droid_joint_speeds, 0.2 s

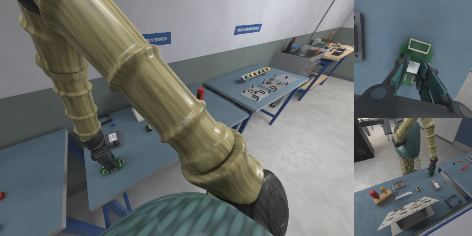R joints 137 -12 17 119 -11 -17 138, 598 -15 876, 0 0 -100, -96 29 0, 25. Torso joints 659. Base. Head -43 42. Camera 111 -57 1514, 54 -51 -67, -68 -73 0

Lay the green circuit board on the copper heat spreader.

[0.20, 0.10, 0.02, 0.08, 0.02, -0.13, -0.07, 0.85, 0.000, 0.000, 0.000, 0.00, 0.00, 0.00]
